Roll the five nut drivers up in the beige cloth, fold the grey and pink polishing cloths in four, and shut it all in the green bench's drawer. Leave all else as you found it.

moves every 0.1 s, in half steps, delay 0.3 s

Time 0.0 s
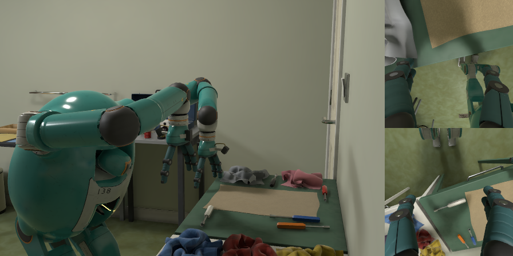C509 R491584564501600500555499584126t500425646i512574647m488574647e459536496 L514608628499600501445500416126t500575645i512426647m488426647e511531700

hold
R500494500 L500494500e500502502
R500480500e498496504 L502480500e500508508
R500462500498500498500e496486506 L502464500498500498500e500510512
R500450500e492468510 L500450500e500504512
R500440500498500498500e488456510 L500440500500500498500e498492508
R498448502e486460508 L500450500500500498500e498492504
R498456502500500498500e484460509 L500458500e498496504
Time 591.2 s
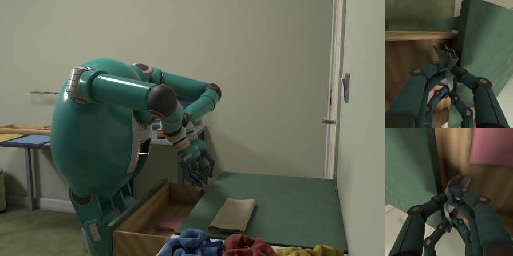C509 R509612634547588502414545525000t500491645i512510645m488505647e479528565 L515611651541589479586455475000t500511645i512494646m488495646e523540728

hold
hold
R499506498 L501504502499500498500
R499510498497500499500 L499510503
R499514498 L498516501499500498500
R497516499499500498500 L498516501499500498500
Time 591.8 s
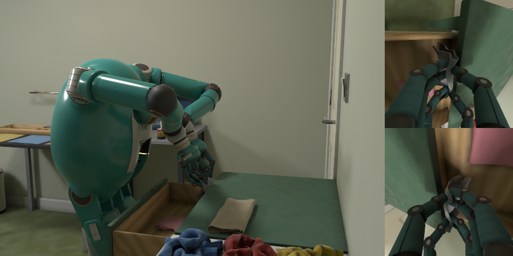C509 R509612634547588502414545525000t500491645i512510645m488505647e479529565 L515611651541589479586455475000t500511645i512494646m488495646e523540728

R493516498499500498500 L494514502499500498500
R487512501499500498500 L489512504499500498500
R483508505499500496500 L481510507499500496500
R477508507499500496500 L478506509
R474508506497500497500 L474506510499500496500
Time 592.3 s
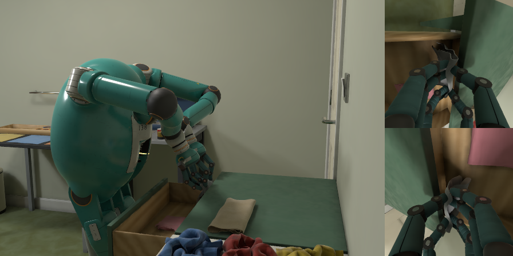C509 R509615634549587501415547525000t500491645i512510645m488505647e479532566 L514615651543588478585453476000t500511645i512494646m488495646e522543728

R472508506 L474508510
R471510507499500498500 L472510511
R470510505 L469510510502500499500e496512491
R470510505 L469512510e496512489
R471512507499502503500 L472512511
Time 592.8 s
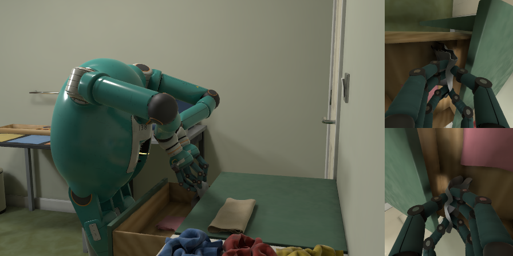C509 R502617636551586500417550524000t500491645i512510645m488505647e479537568 L508617653545586476583450476000t500511645i512494646m488495646e520548727

R472516506500502504500 L472514511501500504500
R472516506500500504500 L474516510
R474516506502500506500 L474516510502500506500
R474518506502500506500 L476518509503500507500
R478520504501500508500 L478518509503500507500
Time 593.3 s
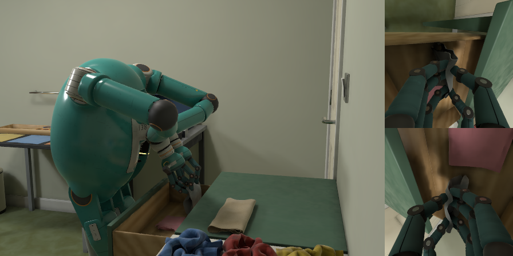C509 R496620638551586500416549525000t500491645i512510645m488505647e479541569 L501619655545586477583450476000t500511645i512494646m488495646e519551726

R480520504502500510500 L481520507504500509500
R482520503503500512500 L483520507503500512500
R484520502503500512500 L483520507503500512500
R486518501503500512500 L485518506504500511500
R487518501503500512500 L489516504504500511500e500500500
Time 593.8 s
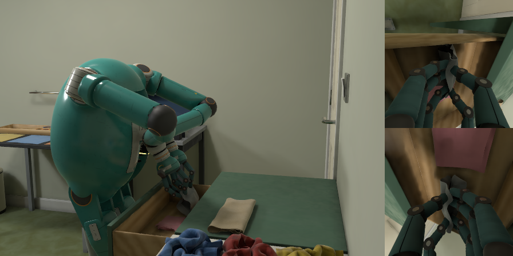C509 R489625640545589502413543525000t500491645i512510645m488505647e478545570 L495624657538590479587457475000t500511645i512494646m488495646e517555726

R491516499503500512500 L491516504504500511500e501496502
R492514501504500511500 L493516505504500511500e500498504
R492514501504502511500 L493514505504500511500e500500504
R492516501503502512500 L493516505504500511500
R493514498502500510500 L493516503503500512500
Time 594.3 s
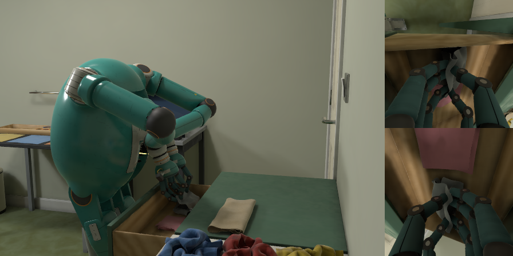C509 R486629641535593505409533526000t500491645i512510645m488506647e477546569 L491629658529594482590467474000t500511645i512494646m488495646e517555727

R494514500504500509500 L493514505502500510500
R494514500504500511500 L495514504504500509500
R496514500503500512500 L497514503504500511500
R497512499502500510500 L496514501504500511500
R497512499501500508500 L499512503504500509500
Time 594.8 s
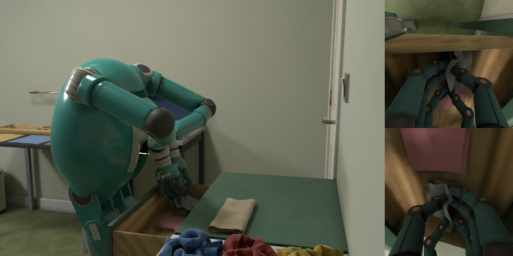C509 R484633641527596508407524527000t500491645i512510645m488506647e476546568 L489632658520597484593476473000t500511645i512494646m488495646e517556728

R499510498503500507500 L499510503503500507500
R497510499503500507500 L499510503503500507500
R499508498501500508500 L499510503502500506500
R497508499500500506500 L499508503500500506500
R497506499502500506500 L499508503502500506500
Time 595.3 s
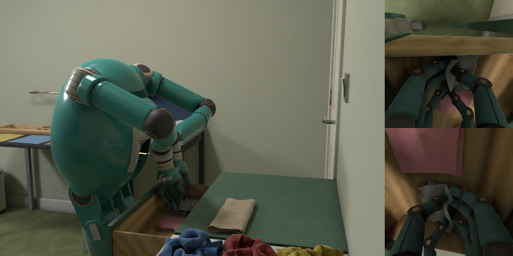C509 R483636641519598510405516527000t500491645i512510646m488506647e476546568 L488635659512598487595484472000t500511645i512494646m488495646e516556728

R497506499
L499504503501500504500
hold
hold
R499502498
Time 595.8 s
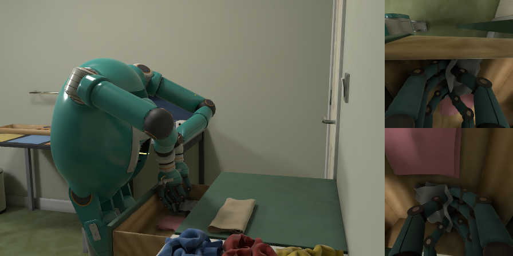C509 R482637642514598511405511528000t500491645i512510646m488506647e476546568 L488637659508599488595489472000t500511645i512494646m488495646e516557729

hold
R501500497e505492502 L501500502
R503492497 L503492501
R506482498 L506482500
R509474496 L508474499e510478498
R511470496 L510470498e512474497
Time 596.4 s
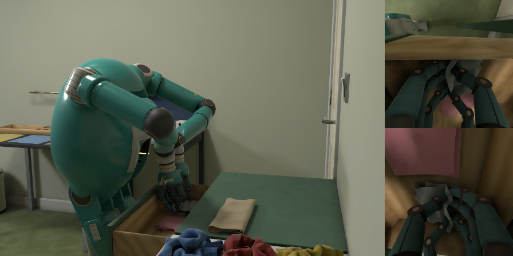C509 R483637641514598511404511527000t500491645i512510646m488506647e476545568 L488637659507599488595489472000t500511645i512494646m488495646e517556729

R511464496501500502500 L512466497
R513462495 L514462497500498500500
R519458493 L518458497499498498500
R519454493499500498500 L522454496
R522450491498500494500 L524452495500500496500
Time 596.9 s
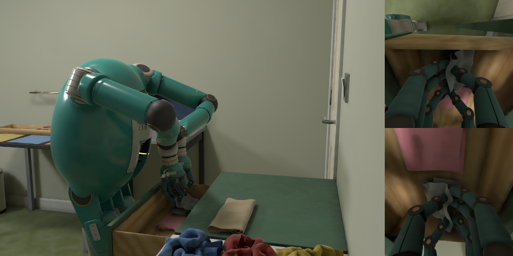C509 R486628641514598511404510528000t500491645i512510646m488506647e478538566 L491628658508599488596489472000t500511645i512494646m488495646e519550729

R527448492498500494500 L528448494500500494500
R529446491498500494500 L529446493498500494500e513456499
R528444489498500494500 L529446491498500494500e511454500
R529442491498500494500 L529444493500500494500e509458501
R529442491498500494500 L528442494499500492500e507458502
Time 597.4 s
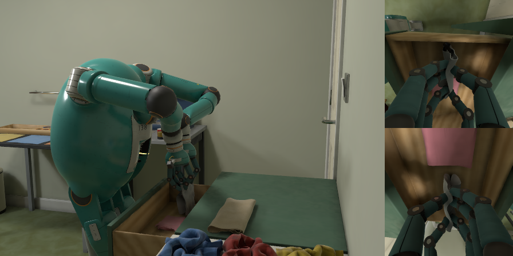C509 R492615639518598510405515527000t500491645i512510646m488506647e478527564 L498615656512598487595485473000t500511645i512494646m488495646e522541729

R525444492498500494500 L526444494498500494500e507460502
R522442491498502494500 L523442493498500494500
R523442493498500494500 L523442493498500494500
R523440493498500494500 L523440493500500494500
R521440494498500494500 L524442495500500494500
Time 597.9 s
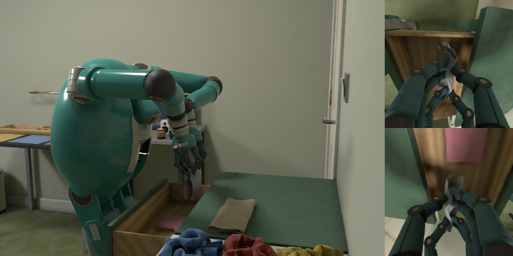C509 R499602636523597508406520527000t500491645i512510646m488506647e478517563 L505601654517597485594479473000t500511645i512494646m488495646e524532730

R523442493498500494500 L524442495498500494500
R529450491499500492500 L529450491497500493500
R536460488497500488500 L537458490497500488500
R545474484494500485500 L546472486497500486500e500476500
R554484483493500483500 L552486486495500483500e498484501
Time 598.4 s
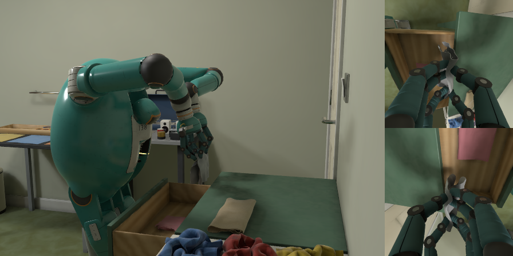C509 R507585634530595506408527527000t500491645i512510646m488506647e475505561 L512584652524596483592472473000t500511645i512494646m488495646e525520731

R557492482495500481500 L558492484495500481500
R559492481495500481500 L558492484495500481500
R559496481495500481500 L558494484495500481500
R559498481494500479500 L558496484492500480500
R557502480494500479500 L557502482492500480500
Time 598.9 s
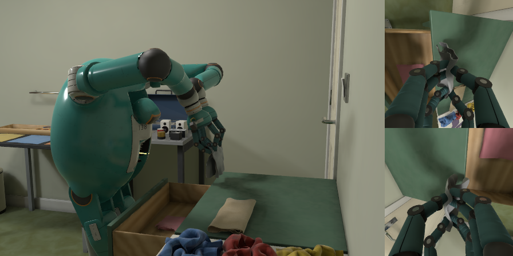C509 R521580630544590502413542525000t500491645i512510645m488506647e474503561 L527579648538590480587458475000t500511645i512494646m488495646e525517731

R555506481495502481500 L556506484494500479500
R553510481493502481500 L552508486495500481500e502508495
R549510483493500483500 L549508487495500483500e502508495
R544510485496500484500 L544508487496500484500e500512496
R542506486496500484500 L541506488494500485500e499512496
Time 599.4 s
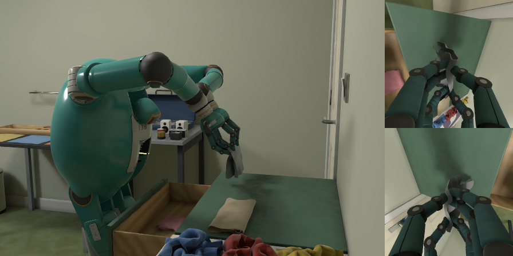C509 R537580626560580497422559523000t500491645i512510645m488505647e476506562 L542580643554580475578441478000t500511645i512494646m488495646e525519730

R536508488495500487500 L537508490495500487500
R532510489496500489500 L531510492497500488500
R528508489498500490500 L528506494498500490500
R522506489499500492500 L521504494496500491500
R512504493498502494500 L512504497
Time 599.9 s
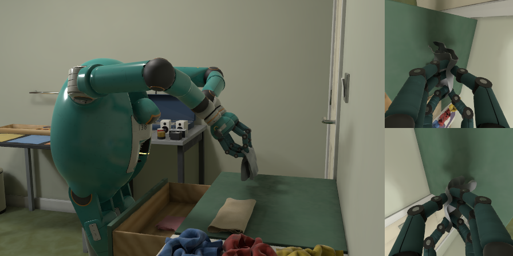C509 R547582623568573495429568520000t500491645i512510645m488505647e477509563 L552581640563573472570432480000t500511645i512494646m488495646e525521729

hold
hold
hold
hold
hold
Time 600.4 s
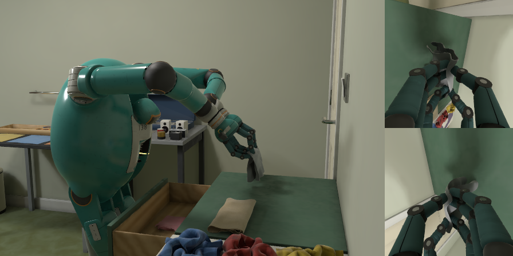C509 R551582622572569494433572520000t500491645i512510645m488505647e478512563 L556581639566569471567428481000t500511645i512494646m488495646e525523728

L501502502
hold
hold
hold
hold
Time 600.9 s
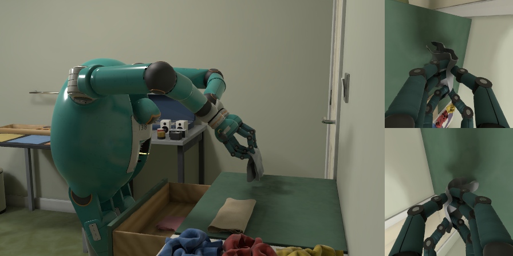C509 R551582622572569494433572520000t500491645i512510645m488505647e478512563 L556581639566569471567428481000t500511645i512494646m488495646e525523728

R497508499500500500500 L499508503
R496514500499500498500 L497514503
R492520501 L493520503499500498500
R490520502499500498500 L491520504
R484518502499498498500 L485518506499500498500
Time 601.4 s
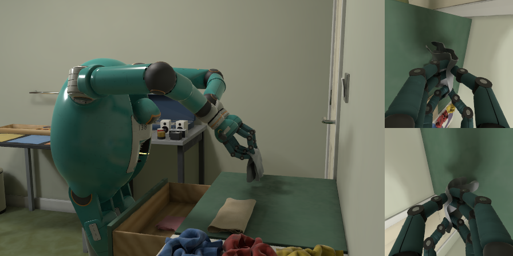C509 R551583622572569494433572520000t500491645i512510645m488505647e478512563 L556582639566569471567428481000t500511645i512494646m488495646e525524728

R478514504499500498500 L478514509499500498500
R472512506499500498500 L471512509
R467514509499500498500 L468512511501500497500e501504502
R466514507 L466512511
R466514507499500498500 L466514511499500498500
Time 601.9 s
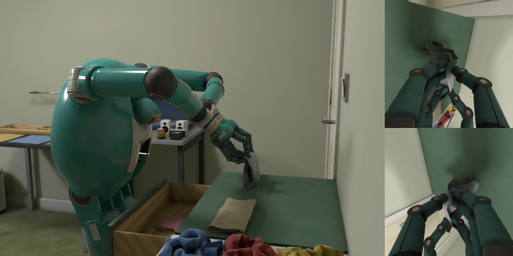C509 R546587623574567494435573519000t500491645i512510645m488505647e478516563 L551586640568568470565427481000t500511645i512494646m488495646e525528729

R469516508 L468516511
R469520508e504510505 L468520511
R469520508e504510505 L470520512
R469520508 L470520512
R469522508 L469520510
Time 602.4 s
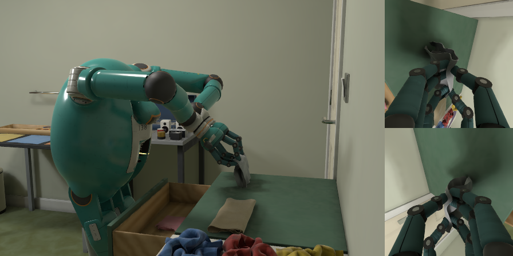C509 R537590626575566494436574518000t500491645i512509645m488505647e478519563 L542590643569566470564425481000t500511645i512494646m488495646e524531729

R471524507499502503500 L469524510501500502500
R472526506 L474526510
R472528506501500502500 L474526510501500502500e497514497
R474528506501500502500 L473526508501500504500
R474528504 L473526508
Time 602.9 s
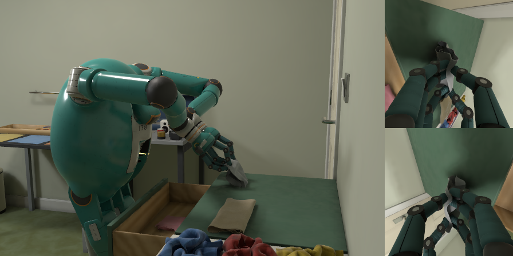C509 R530596628574567494435574519000t500491645i512509645m488505647e479524564 L535595645568567470564426481000t500511645i512494646m488495646e524536728

R474530506501500504500 L474530510
R476528505 L478528509501500502500
R478528504 L480526508
R480526504499500503500 L480524508501500502500
R482522503 L481522507501500504500e497508497
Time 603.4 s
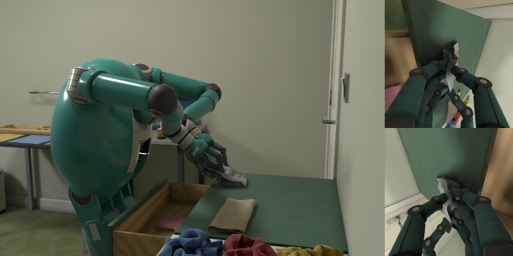C509 R523602630573568495434573519000t500491645i512510645m488505647e479529565 L529602647567568471566427481000t500511645i512494646m488495646e522541728

R484518502501502504500 L483518507e500502494
R486514501 L485512506501500502500e500502496
R486512501 L487512505501500504500e499504498
L493506503e500502500
Le498500501
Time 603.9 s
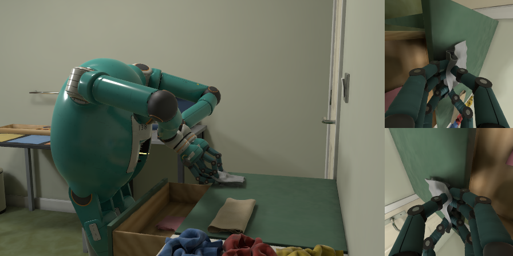C509 R519607631572570495432571520000t500491645i512510645m488505647e479534566 L524607648566570471567428480000t500511645i512494646m488495646e522543726

R497504499499500503500 L497504503
hold
hold
hold
R494504500 L493502503
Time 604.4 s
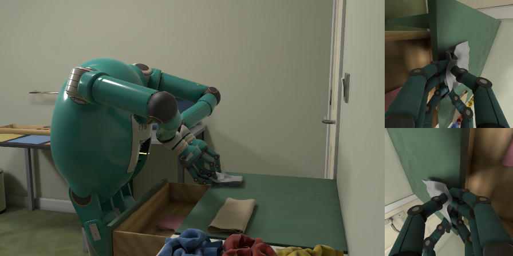C509 R518608631571570495432571519000t500491645i512510645m488505647e479534567 L523607649565570471568429480000t500511645i512494646m488495646e522543726

R486506501501500502500 L485504506499500503500
R478508504501500504500 L478506509500500504500
R474510506501500504500 L474508510
R471514507501500504500 L471512509501500504500e499506492
R470520505501500504500 L469518510502500506500e501502487
R474528504502502506500 L476526509502500506500e502498484
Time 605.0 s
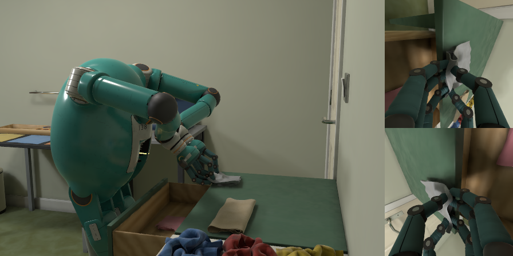C509 R515609632570571495431570520000t500491645i512510645m488505647e479535567 L520608650564571471569430480000t500511645i512494646m488495646e521545726

R478536504500502506500 L480534508e503494480
R482538503500500504500 L481536507501498504500e501492476
R482540503501500504500 L481538507502498506500e499494477
R482542503502500506500 L481540507501500508500e499500481
R484540502503500507500 L483538507501500508500e499506487
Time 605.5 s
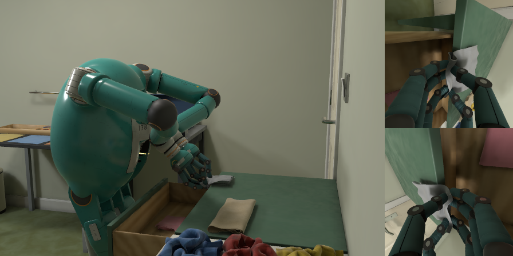C509 R508615634567574496428567521000t500491645i512510645m488505647e478541569 L514614651561574472571433479000t500511645i512494646m488495646e521544721

R484540502501500508500 L483540507503500507500e497510488
R484538502501500508500 L483538507503500507500e494512491
R482538503504500509500 L481538507504500509500e495514498
R480538504504502509500 L480538508504500509500e494516500
R478536504502502510500 L480536508502500510500e494518502
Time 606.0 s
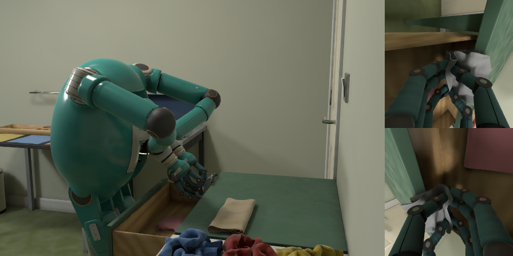C509 R504625635563577497425562522000t500491645i512510645m488505647e477548570 L509624652557578473575437479000t500511645i512494646m488495646e521546717

R478532504502500510500 L478532509503500512500
R476528505504500509500 L478528511504500509500
R478522504503500507500 L480522508503500507500
R482520503500500506500 L481518507503500507500
R486516503500500506500 L486514508502500506500
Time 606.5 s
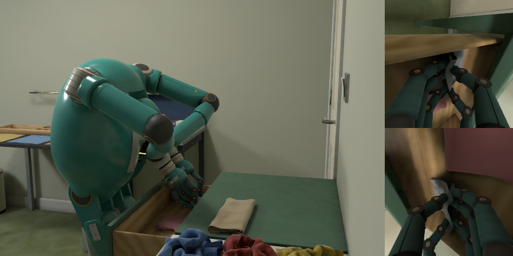C509 R499633637557582499420556523000t500491645i512510645m488505647e475552571 L505633654551582475580444478000t500511645i512494646m488495646e519549717

R490510502 L491508506
hold
L496502501
hold
hold
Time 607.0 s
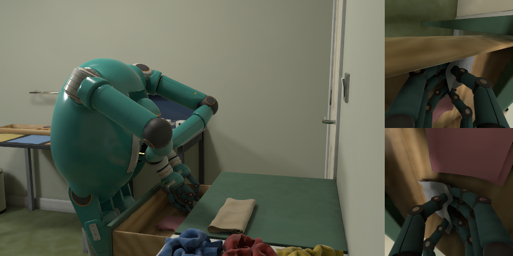C509 R495637638553585500418552524000t500491645i512510645m488505647e474554571 L501636655547585477582448477000t500511645i512494646m488495646e518552717

hold
R495502498502500506500t500512495i500494498m500489495 L495502504502500506500t500489495i500508497m500508496
R491502499504500511500t500505497i500499499m500497497 L491502504503500512500t500496497i500501498m500501498
R489500500504500516500t500495500i500506501m500508499 L489502504504502516500t500504500i500492500m500492500
R488500503505502517500t500490500i500509501m500512499 L488502507505502517500t500509501i500488501m500488501
R486500503505502517500t500489500i500509501m500513500 L487500505505500519500t500510502i500488502m500487501
R487500505507500517500i500505500m500509500 L486500503505500519500t500507501i500493501m500492501e506482500
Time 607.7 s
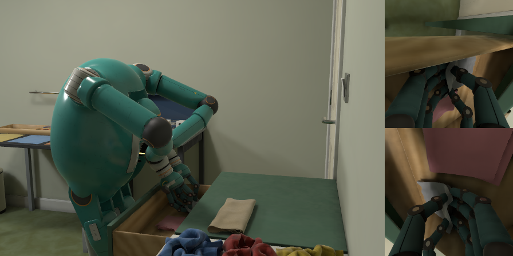C509 R494638638549587502415547525001t500491645i512510646m488506647e474552570 L500637655542588478585453476001t500511644i512493646m488494646e519551718

R487500505507500517500t500497500i500502500m500504500 L486500503507500517500t500502500m500497500
R489500504505500517500 L486502503507500517500
R489500504505500517500 L488502503505500517500
R489500504507500517500 L489500504505500517500
R487500505507500517500 L489500504505500517500
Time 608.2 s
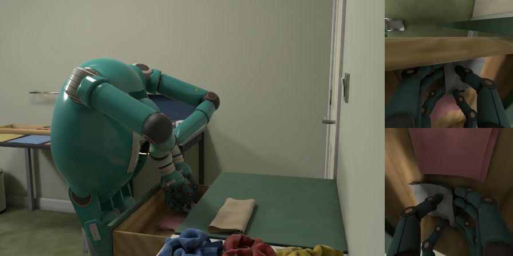C509 R490638639534594505409532527022t500480645i512519646m488519646e475549568 L496637657527595482591469473021t500520645i512481647m488481647e520547719

R486498503505500517500 L488500503505500517500
R489500504505500517500 L490500502504500516500
R493500503505500513500 L493500503505500513500
R496500501503500507500e504488500 L494500502503500507500e503490497
hold
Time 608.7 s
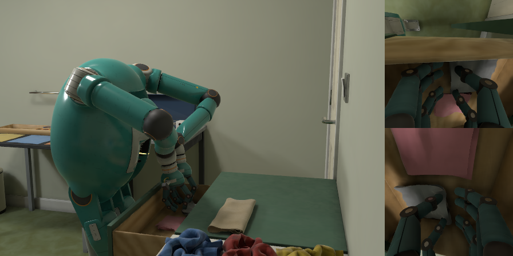C509 R487638640519598510405515528021t500480645i512519646m488519646e476546567 L492637658512598486595485473021t500520645i512481647m488482647e521545721

hold
hold
hold
hold
R498498501
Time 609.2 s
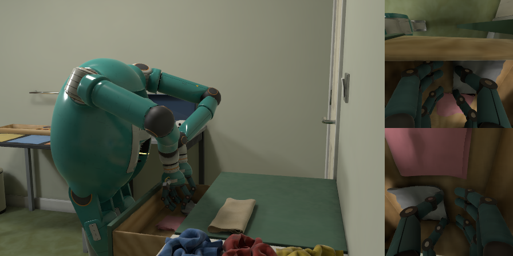C509 R486638640514598511405510528022t500480645i512519646m488519646e476544567 L491637658507599488596490472021t500520645i512481647m488482647e522543721

hold
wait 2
R500490500 L500492500501500502500
R500478500501500502500 L500480500
R502468499501500504500 L503470501500500504500
R503462497503498503500 L504464500
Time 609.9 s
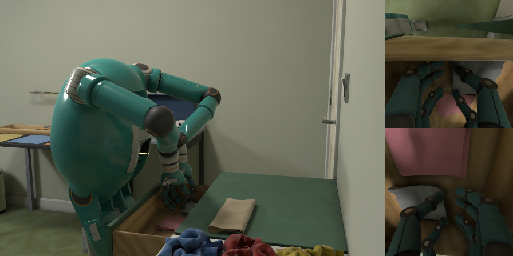C509 R485637640514598511405510528022t500480645i512519646m488519646e476544567 L491637658507599488596490472021t500520645i512481647m488482647e522543721

R503456492 L509458501499502503500
R505454485504500500500 L510456505497502503500e508460516
R506456476506500500500 L516456507
R506458472506500498500 L518456508494500502500
R506458472506500498500 L518456508494500502500
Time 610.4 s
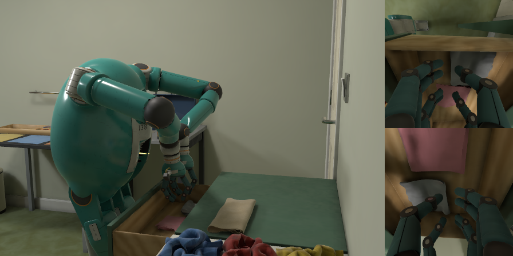C509 R486627639512598513404508527021t500480645i512519646m488519646e477537564 L492628658504599487596493472021t500520645i512481647m488482647e523537723

R506458472506498498500 L519458510494500500500
R507458469506500498500 L521458509494500500500
R508460471507500497500 L521460509496500501500e499460530
R507462474 L519462510496500501500e498460527
R505466474506500498500 L518464508496502500500e498466527
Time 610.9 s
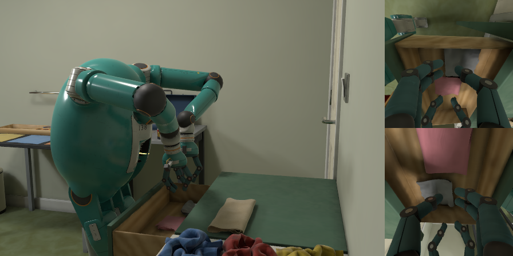C509 R488615631514597519404508528021t500480645i512519646m488519646e469525553 L498615661503598481596492472021t500520645i512481647m488482647e524525733

R503472480 L513472506496502500500e496476523
R503478486504498499500 L510478505496500501500e496484517
R503488492
L503498501
hold
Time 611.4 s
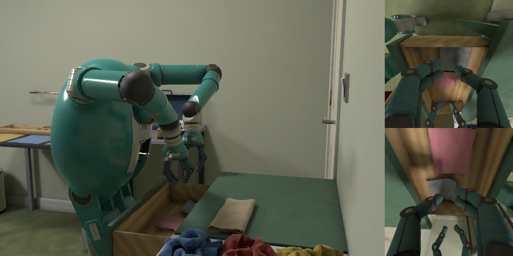C509 R490606625516596524404509528021t500480645i512519646m488519646e462517546 L502606663502597478596492472021t500520645i512481647m488482647e523517739

hold
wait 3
R502502499
hold
hold
hold
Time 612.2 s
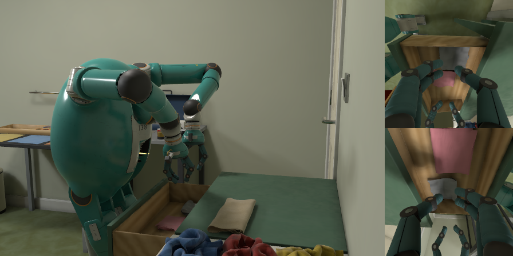C509 R490606624516596524404509527021t500480645i512519646m488519646e462516546 L502606663502597478596492472021t500520645i512481647m488482647e523517740

B500499500
B500495500
B500490500
B499485500
R499500496 B499480500
B499476500
B499472500
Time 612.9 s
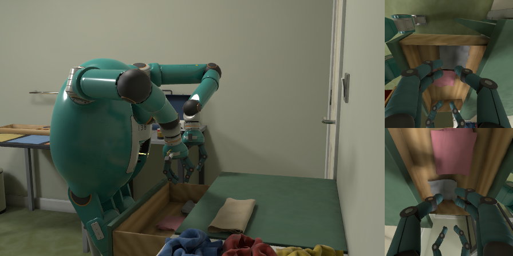C509 R489606622516596524404509527021t500480645i512519646m488519646e460516542 L501606660502597477596492472021t500520645i512481647m488482647e522517736

B498469500
B498467500
B498465500
B499464500
B499463500
